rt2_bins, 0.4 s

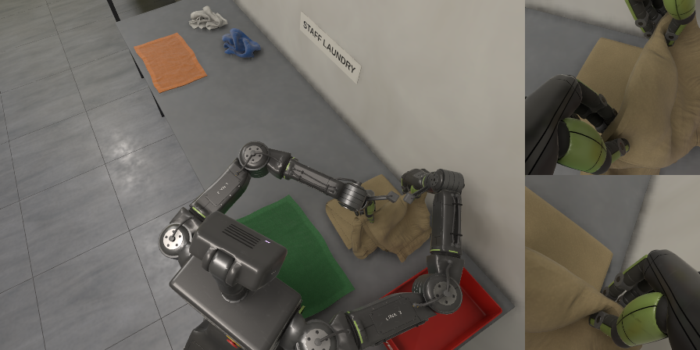R 627 -255 162, 6 -21 -98, 54 83 -15, 4, tips 24 32 125, 25 53 126, 3 48 126, -13 47 121, -28 49 110. L 480 -183 163, -9 -44 -89, -91 -32 25, 6, tips 17 -34 124, 20 -58 126, 4 -53 128, -13 -49 122, -28 -49 109. Base. Camera -78 -193 1166, 41 33 -85, 58 -81 -4

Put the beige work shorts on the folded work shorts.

0 139 149 103 125 129 131 255 128 128 128 128 128 128 128 128 128 128 128 128 128 128 128 139 149 102 127 131 134 255 128 128 128 128 128 128 128 128 128 128 128 128 128 128 128 128 128 128
